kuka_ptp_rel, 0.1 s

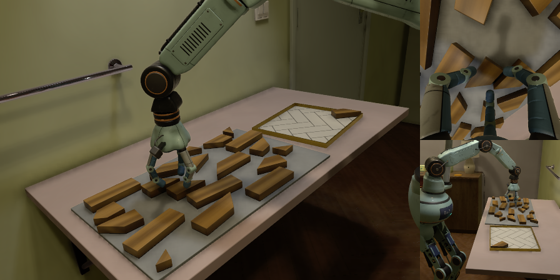R joints -51 56 71 -9 48 33, 364 492 53, 0 0 -100, 91 41 0, 56, tips 0 -37 147, 31 18 147, -31 18 146. Torso joints 268. Base. Camera -378 674 478, 86 -32 -40, -39 -92 -9

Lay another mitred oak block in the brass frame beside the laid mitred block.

PTP_REL {A1 0.00, A2 0.44, A3 0.05, A4 -0.07, A5 -0.47, A6 0.10}
GRIP(56.6)
